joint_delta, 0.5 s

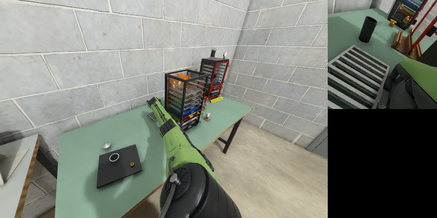R joints 44 53 38 -83 81, 425 -743 725, 9 -4 -100, -46 -89 0, 29, tips 16 17 107, 16 77 108, 6 43 74, -10 40 66. Torso joints 498. Base. Head -64 32. Camera 90 -81 1276, 38 -76 -53, -90 -45 0

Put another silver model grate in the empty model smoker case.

R500500500502501493t500505500i500494500m500500500r500500500 B500500500 E501499
